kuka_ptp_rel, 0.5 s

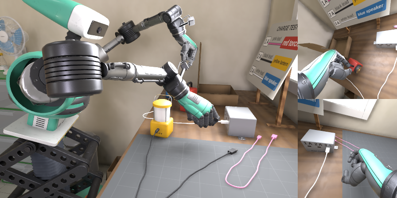R joints 136 55 -116 119 -120 68 -65, 603 -171 64, 21 31 -93, 81 -59 -1, 15, tips 17 26 106, 17 68 108, 6 43 74, -10 40 66, -21 39 60. L joints 146 25 -102 85 93 -96 82, 593 87 232, -13 -4 -99, -88 -46 14, 0, tips 15 -37 124, 16 -57 126, 6 -43 74, -10 -40 66, -22 -39 60. Torso joints 104. Base. Camera 402 -806 351, 2 96 -29, 100 -3 -1

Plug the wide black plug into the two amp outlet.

R: PTP_REL {A1 -0.26, A2 -0.46, A3 -0.03, A4 -0.59, A5 0.09, A6 -0.18, A7 -0.08}
R: GRIP(15.2)
L: PTP_REL {A1 -0.30, A2 -0.09, A3 -0.13, A4 -0.49, A5 -0.10, A6 0.22, A7 -0.35}
SET_base({forward 14.0, left 5.3, turn_left 1.86})
